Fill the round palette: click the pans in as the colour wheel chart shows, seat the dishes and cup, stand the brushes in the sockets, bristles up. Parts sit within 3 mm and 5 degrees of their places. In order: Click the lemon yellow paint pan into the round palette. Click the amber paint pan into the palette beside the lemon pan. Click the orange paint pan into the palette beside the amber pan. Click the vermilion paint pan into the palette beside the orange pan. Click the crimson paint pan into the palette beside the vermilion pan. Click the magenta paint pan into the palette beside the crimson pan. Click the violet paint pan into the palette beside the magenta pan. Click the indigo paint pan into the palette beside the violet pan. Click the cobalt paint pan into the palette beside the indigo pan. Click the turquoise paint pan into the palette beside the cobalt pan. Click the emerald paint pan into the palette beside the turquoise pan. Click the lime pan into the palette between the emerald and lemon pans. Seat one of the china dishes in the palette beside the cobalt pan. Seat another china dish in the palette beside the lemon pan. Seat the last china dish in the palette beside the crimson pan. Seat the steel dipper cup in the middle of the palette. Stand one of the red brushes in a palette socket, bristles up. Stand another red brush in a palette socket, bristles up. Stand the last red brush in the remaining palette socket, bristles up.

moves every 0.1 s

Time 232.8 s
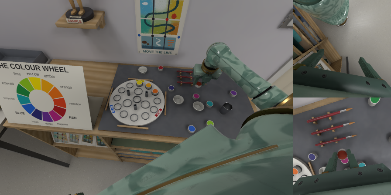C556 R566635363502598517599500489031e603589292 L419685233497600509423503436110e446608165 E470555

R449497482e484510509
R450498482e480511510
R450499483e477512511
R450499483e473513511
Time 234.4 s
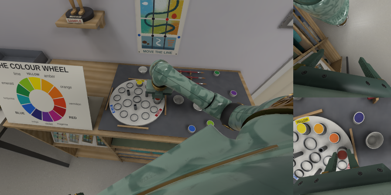C556 R515641345502598518599500490031e574602299 L419685233497600509423504436110e447608165 E470555

hold
hold
R500503501
R501507501
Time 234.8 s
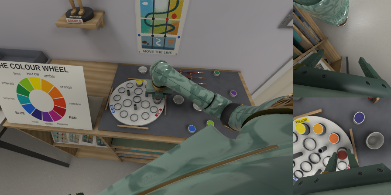C556 R515642345502598518599500490031e574602299 L419685233497600509423503436110e447608165 E470555

R501508500
R500507500
R500507500
R500508500
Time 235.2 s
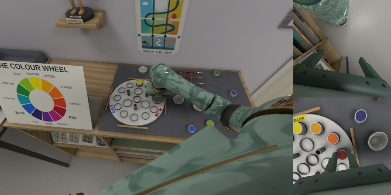C556 R515645346501598518599500490031e575603298 L419685233497600509423504436110e447608165 E470555

R501509500
R501511500
hold
R501509500
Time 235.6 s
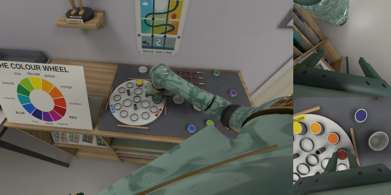C555 R515645346501598518599501490031e575603298 L419685234497600509423504436110e447608166 E470555

R501503500
R501497500
R501496500
hold
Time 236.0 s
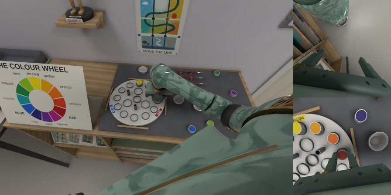C556 R515645345502598517599500490031e575603298 L419685233497600509423503436110e447608165 E470555

R501496500
hold
hold
hold
R501497500500500500511
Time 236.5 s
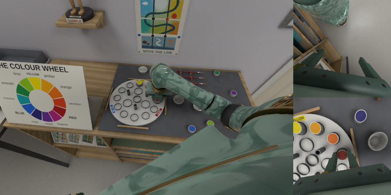C556 R515645345502598517599500490031e575603298 L419685233497600509423503436110e447608165 E470555

hold
hold
hold
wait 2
R500488503501500500500e498500502
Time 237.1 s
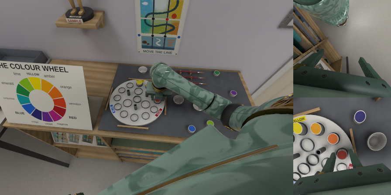C556 R515644345502598517599500490042e575603298 L419685233497600509423504436110e447608165 E470555

R501477510502500500500e497497507
R503477528504501500500
R505482545507501499500
R505487554508501499500
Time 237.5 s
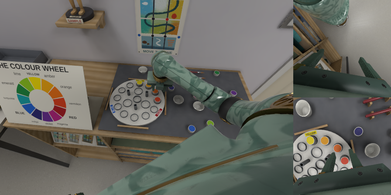C556 R516635357503597524599500489042e573599304 L419685233497600509423504436110e447608165 E470555

R506492556508501499508
R506494556508500499500
R506496557509500500500
R506498557509501500500
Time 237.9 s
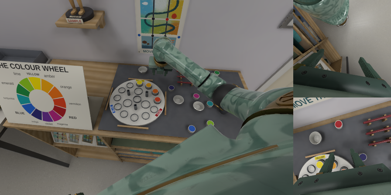C556 R519632382504594534599500488050e568593314 L419685233497600509423503436110e447608165 E470555

R506500556509501499500
R505503554509500499500
R504507549508500499500
R502513529506500500500
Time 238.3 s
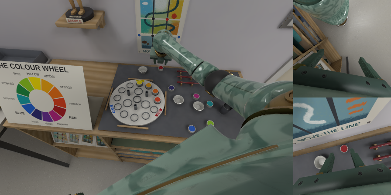C556 R522634406506590544599500487050e559586322 L419685233497600509423503436110e447608165 E470555

R501517509503500500500
R500514500
R499508499
R500504500
